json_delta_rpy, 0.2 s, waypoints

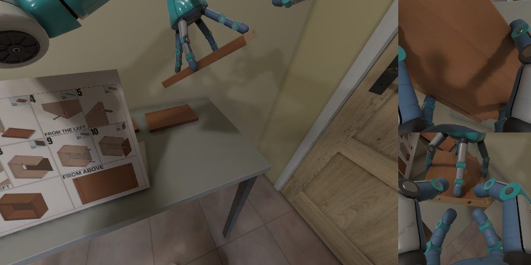R 501 -3 396, 19 75 -63, 76 -52 -40, 43, tips 0 -33 122, 24 0 121, 0 24 121, -24 0 121. L 514 108 284, -8 -49 -87, -99 15 1, 123, tips 0 68 123, 93 0 111, 0 -69 123, -90 0 114. Base. Head 16 40. Camera 158 24 363, 73 21 -65, 27 -96 0

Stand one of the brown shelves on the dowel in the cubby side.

{"right": {"position": {"x": 16.1, "y": 7.6, "z": -24.1}, "rotation": {"roll": -4.0, "pitch": 0.8, "yaw": -5.0}, "grip": 0.33, "thumb": {"thumb_x": 0.0, "thumb_y": 1.0, "thumb_z": 1.0}, "index": {"index_x": 9.0, "index_y": 0.0, "index_z": 2.0}, "middle": {"middle_x": 0.0, "middle_y": 9.0, "middle_z": 2.0}, "ring": {"ring_x": -9.0, "ring_y": 0.0, "ring_z": 2.0}}, "left": {"position": {"x": 0.4, "y": -1.3, "z": 9.1}, "rotation": {"roll": -5.8, "pitch": 3.4, "yaw": 6.8}, "grip": 0.86, "thumb": {"thumb_x": 0.0, "thumb_y": -37.4, "thumb_z": 0.7}, "index": {"index_x": -5.2, "index_y": 0.0, "index_z": 4.1}, "middle": {"middle_x": 0.0, "middle_y": 53.8, "middle_z": -2.5}, "ring": {"ring_x": 4.9, "ring_y": 0.0, "ring_z": 3.5}}}
